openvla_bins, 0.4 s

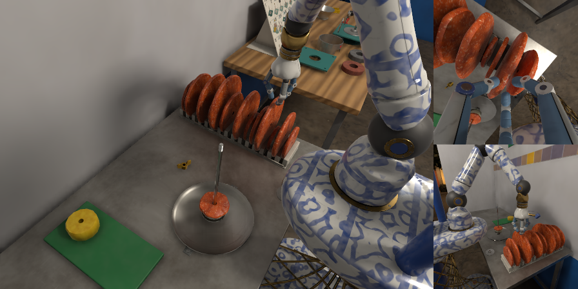R 203 -155 931, -7 70 71, 84 42 -34, 26, tips 0 -21 147, 18 11 147, -18 10 147. Base. Camera 767, 7 -70 -71

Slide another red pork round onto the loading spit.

126 144 143 128 128 128 47 128 128 128 128 128 128 128 128 128 128 128 128
